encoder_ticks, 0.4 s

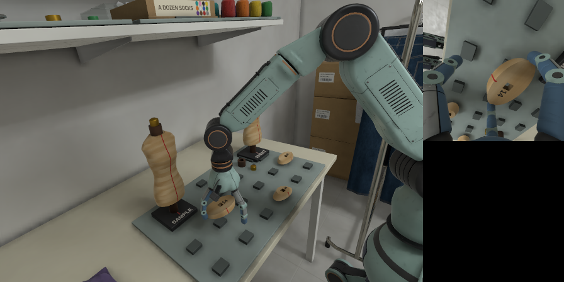R joints -40 20 104 -9 49 44, 345 305 92, -2 0 -100, 100 4 -2, 123, tips 0 -66 149, 64 31 147, -64 31 147. Torso joints 156. Base. Camera -63 650 569, 72 -55 -41, -64 -76 -10
1590,2280,3228,1950,2602,2543,123,0,-66,149,64,31,147,-64,31,147,156,0,0,2048

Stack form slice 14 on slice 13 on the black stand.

1670,2184,3238,1943,2641,2448,108,0,-66,149,49,28,149,-50,28,149,156,0,0,2048
